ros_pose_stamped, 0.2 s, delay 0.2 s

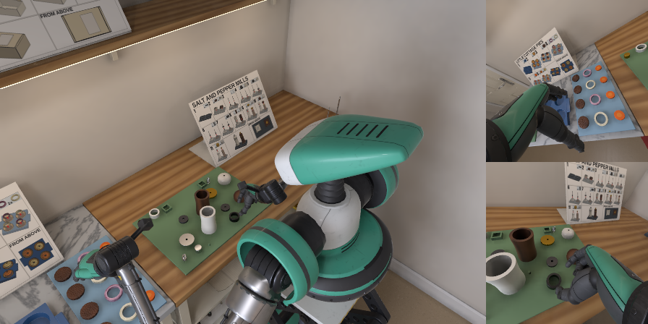R 376 -31 70, 28 33 -90, 76 -65 0, 29, tips 15 17 124, 15 77 125, 6 44 74, -10 41 65, -21 39 59. L 342 480 239, 0 0 -100, -96 -26 0, 96, tips 15 12 123, 21 -106 124, 4 -106 125, -13 -107 122, -28 -104 102. Base. Camera -231 600 1037, 52 -55 -65, -73 -69 0
right_pose: {position: {x: 0.3756, y: -0.0314, z: 0.0699}, orientation: {x: -0.886, y: -0.408, z: -0.201, w: 0.094}}
right_gripper: {position: 0.0288}
right_thumb: {thumb_x: 0.0154, thumb_y: 0.0166, thumb_z: 0.1241}
right_index: {index_x: 0.0154, index_y: 0.0773, index_z: 0.1253}
right_middle: {middle_x: 0.0063, middle_y: 0.0436, middle_z: 0.0738}
right_ring: {ring_x: -0.0101, ring_y: 0.0406, ring_z: 0.0654}
right_little: {little_x: -0.0214, little_y: 0.0390, little_z: 0.0592}
left_pose: {position: {x: 0.3421, y: 0.4801, z: 0.2388}, orientation: {x: 0.795, y: -0.606, z: 0.002, w: 0.001}}
left_gripper: {position: 0.0960}
left_thumb: {thumb_x: 0.0151, thumb_y: 0.0120, thumb_z: 0.1231}
left_index: {index_x: 0.0211, index_y: -0.1057, index_z: 0.1242}
left_middle: {middle_x: 0.0040, middle_y: -0.1062, middle_z: 0.1253}
left_ring: {ring_x: -0.0125, ring_y: -0.1069, ring_z: 0.1215}
left_little: {little_x: -0.0281, little_y: -0.1044, little_z: 0.1022}
base: {forward: 0.0000, left: 0.0000, turn_left: 0.000}

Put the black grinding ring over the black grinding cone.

right_pose: {position: {x: 0.3862, y: -0.0176, z: 0.0418}, orientation: {x: -0.885, y: -0.409, z: -0.202, w: 0.090}}
right_gripper: {position: 0.0337}
right_thumb: {thumb_x: 0.0152, thumb_y: 0.0132, thumb_z: 0.1243}
right_index: {index_x: 0.0151, index_y: 0.0801, index_z: 0.1254}
right_middle: {middle_x: 0.0063, middle_y: 0.0437, middle_z: 0.0748}
right_ring: {ring_x: -0.0102, ring_y: 0.0408, ring_z: 0.0661}
right_little: {little_x: -0.0212, little_y: 0.0385, little_z: 0.0594}
left_pose: {position: {x: 0.3421, y: 0.4799, z: 0.2389}, orientation: {x: 0.795, y: -0.606, z: 0.002, w: 0.001}}
